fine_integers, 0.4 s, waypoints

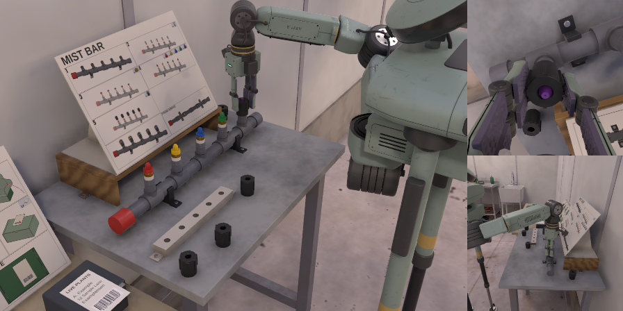R 664 -138 123, 0 0 -100, 36 93 0, 35. Base. Camera -69 1019 798, 47 -71 -53, -83 -55 0
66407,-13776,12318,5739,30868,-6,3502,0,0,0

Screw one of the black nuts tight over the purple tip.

66407,-13776,12318,18429,25419,-10,2926,-1,16,0
